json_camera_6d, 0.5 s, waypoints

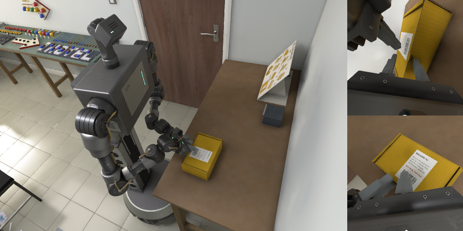R 114 189 1250, 73 23 64, 38 64 -67, 0. L 97 172 1300, 83 50 -25, -11 58 81, 44. Base. Camera 1944, -13 -67 -73
{"right": {"position": [0.114, 0.189, 1.250], "rotation": [0.566, -0.730, -0.382, 0.380, 0.643, -0.665], "gripper": 0.000}, "left": {"position": [0.097, 0.172, 1.300], "rotation": [-0.550, 0.642, -0.534, -0.108, 0.579, 0.808], "gripper": 0.044}, "base": [0.000, 0.000, 0.000]}

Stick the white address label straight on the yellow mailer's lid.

{"right": {"position": [0.098, 0.194, 1.220], "rotation": [0.511, -0.742, -0.435, 0.371, 0.647, -0.667], "gripper": 0.040}, "left": {"position": [0.090, 0.138, 1.304], "rotation": [-0.542, 0.644, -0.541, -0.104, 0.587, 0.803], "gripper": 0.050}, "base": [0.000, 0.000, 0.001]}
